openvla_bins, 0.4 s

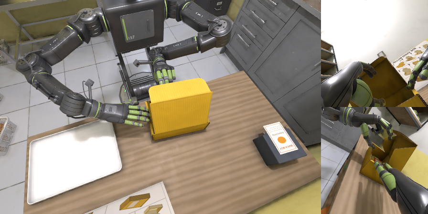R -139 48 632, 23 44 87, 97 -14 -19, 29, tips 56 104 75, 27 142 97, 4 153 103, -18 144 97, -40 124 85. L 14 -62 581, 20 98 -8, -9 10 99, 65, tips 15 -7 124, 24 -86 125, 7 -86 125, -10 -40 66, -22 -39 60. Base. Camera 1447, 1 -46 -89

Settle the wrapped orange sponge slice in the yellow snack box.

121 123 119 128 128 128 68 128 128 128 128 129 128 128 128 128 128 128 128 128 128 128 139 95 89 170 118 131 172 128 128 128 128 128 128 128 128 128 128 128 128 128 128 128 128 128 128
